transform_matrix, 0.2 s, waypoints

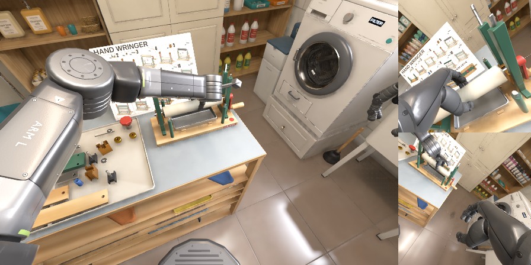R 328 -397 1161, 0 0 -100, 94 34 0, 32, tips 15 23 124, 23 70 125, 6 71 126, -10 40 66, -22 39 60. L 624 5 956, 18 8 -98, -92 -34 -20, 38, tips 15 -19 124, 24 -72 125, 7 -72 126, -10 -41 58, -21 -40 53. Base. Head 0 50. Camera 73 -3 1438, 63 0 -77, 0 -100 0
right matrix: -0.338 0.941 -0.001 0.328 0.941 0.338 0.002 -0.397 0.002 0.000 -1.000 1.161; gripper: 0.032; thumb: 0.015 0.023 0.124; index: 0.023 0.070 0.125; middle: 0.006 0.071 0.126; ring: -0.010 0.040 0.066; little: -0.022 0.039 0.060
left matrix: 0.349 -0.920 0.177 0.624 -0.937 -0.339 0.082 0.005 -0.016 -0.195 -0.981 0.956; gripper: 0.038; thumb: 0.015 -0.019 0.124; index: 0.024 -0.072 0.125; middle: 0.007 -0.072 0.126; ring: -0.010 -0.041 0.058; little: -0.021 -0.040 0.053
base: 0.000 0.000 0.000
head: -0.001 0.873

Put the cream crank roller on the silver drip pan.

right matrix: -0.338 0.941 0.001 0.328 0.941 0.338 0.002 -0.397 0.001 0.001 -1.000 1.161; middle: 0.006 0.070 0.126; ring: -0.010 0.040 0.065; little: -0.021 0.039 0.060
left matrix: 0.349 -0.906 0.238 0.624 -0.937 -0.334 0.101 0.004 -0.012 -0.258 -0.966 0.956; gripper: 0.024; thumb: 0.016 -0.034 0.121; index: 0.023 -0.064 0.124; middle: 0.006 -0.064 0.123; ring: -0.010 -0.041 0.057; little: -0.021 -0.041 0.051
